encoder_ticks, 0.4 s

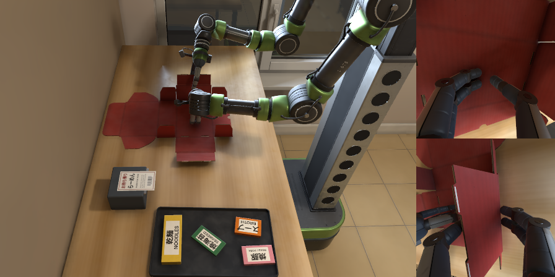R joints 1 7 99 55 -91 95, 546 -103 98, 21 26 -94, -1 -96 -27, 49, tips 0 -32 146, 12 33 146, -12 35 146. L joints -8 12 79 60 -80 92, 547 13 23, 7 -34 -94, -1 -94 34, 14, tips 0 16 145, 12 -16 147, -12 -13 146. Torso joints 659. Base. Camera 575 1018 928, -6 -69 -72, -100 5 3
2060,2123,3178,2677,1018,3129,49,0,-32,146,12,33,146,-12,35,146,1956,2183,2944,2727,1133,3092,14,0,16,145,12,-16,147,-12,-13,146,659,0,0,2048

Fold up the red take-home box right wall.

2067,2149,3256,2686,954,3214,46,0,-32,146,12,30,146,-12,31,146,1958,2182,2926,2729,1141,3074,35,0,16,146,12,-28,150,-12,-43,151,658,0,0,2048
